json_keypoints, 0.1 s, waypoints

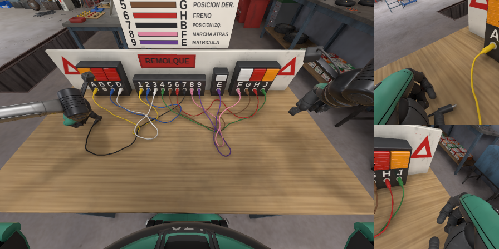R 436 -349 138, 20 17 -97, 64 -77 0, 13, tips 17 27 106, 18 66 108, 6 43 74, -10 40 66, -22 39 59. L 484 388 34, 36 -5 -93, -15 -99 -1, 13, tips 17 -27 106, 18 -67 108, 6 -43 74, -10 -40 66, -22 -40 59. Base. Head 0 46. Camera 128 0 451, 61 0 -79, 0 -100 0
{"right": {"points": [411.8, -369.0, 253.7, 425.2, -336.6, 137.8, 446.0, -361.5, 137.8], "thumb": [17.2, 27.4, 106.2], "index": [17.7, 66.4, 107.6], "middle": [6.2, 43.5, 74.4], "ring": [-9.8, 40.3, 65.9], "little": [-21.6, 39.4, 59.3]}, "left": {"points": [440.5, 393.6, 145.4, 481.5, 371.7, 33.5, 486.4, 404.5, 33.8], "thumb": [17.3, -27.0, 106.2], "index": [17.6, -67.1, 107.5], "middle": [5.8, -43.2, 74.2], "ring": [-10.1, -40.1, 66.2], "little": [-21.7, -39.6, 59.2]}, "base": [0.0, 0.0, 0.000], "head": [0.000, 0.799]}

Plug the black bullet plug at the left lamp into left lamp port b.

{"right": {"points": [412.1, -368.4, 253.2, 425.6, -336.3, 137.3, 446.4, -361.1, 137.3], "thumb": [16.4, 27.3, 106.0], "index": [17.7, 66.4, 107.5], "middle": [6.2, 43.5, 74.2], "ring": [-9.9, 39.3, 64.4], "little": [-21.2, 39.2, 59.3]}, "left": {"points": [445.2, 397.6, 109.1, 484.9, 373.5, -2.8, 491.6, 406.1, -2.5], "thumb": [17.2, -26.9, 106.2], "index": [17.0, -67.0, 107.5], "middle": [5.7, -43.3, 74.4], "ring": [-10.2, -40.2, 65.6], "little": [-21.5, -39.8, 58.2]}, "base": [0.6, 0.1, 0.001], "head": [0.006, 0.792]}
